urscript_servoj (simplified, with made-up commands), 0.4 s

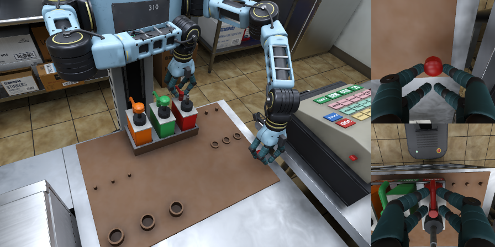R joints 96 8 -89 109 97 -89 12, 315 56 166, -2 0 -100, 3 100 0, 10, tips 18 -13 130, 19 13 130, -19 18 131, -19 -17 131. L joints 99 27 -118 61 -77 62 117, 641 218 85, 20 -1 -98, 7 100 0, 27, tips 19 21 131, 19 -21 131, -19 -10 128, -19 9 128. Torso joints 691. Base. Camera 862 -257 703, -55 36 -75, 46 88 9
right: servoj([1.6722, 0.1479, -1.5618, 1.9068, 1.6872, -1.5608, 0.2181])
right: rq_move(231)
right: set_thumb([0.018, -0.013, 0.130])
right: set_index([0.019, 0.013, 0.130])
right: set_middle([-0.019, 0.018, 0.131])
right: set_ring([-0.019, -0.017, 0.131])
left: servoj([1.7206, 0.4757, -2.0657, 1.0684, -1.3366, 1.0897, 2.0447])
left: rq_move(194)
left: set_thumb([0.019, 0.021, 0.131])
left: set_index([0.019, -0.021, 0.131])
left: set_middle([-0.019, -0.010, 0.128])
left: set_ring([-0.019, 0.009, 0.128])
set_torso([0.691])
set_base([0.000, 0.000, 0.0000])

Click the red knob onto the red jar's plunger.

right: servoj([1.6777, 0.1491, -1.5543, 1.9070, 1.6940, -1.5676, 0.2179])
right: rq_move(191)
right: set_thumb([0.018, -0.022, 0.131])
right: set_index([0.019, 0.021, 0.131])
right: set_middle([-0.019, 0.022, 0.131])
right: set_ring([-0.019, -0.022, 0.131])
left: servoj([1.9163, 0.5892, -2.0650, 1.4922, -1.3312, 1.1454, 2.0097])
left: rq_move(228)
left: set_thumb([0.019, 0.014, 0.129])
left: set_index([0.019, -0.008, 0.127])
left: set_ring([-0.019, 0.008, 0.128])
set_torso([0.690])
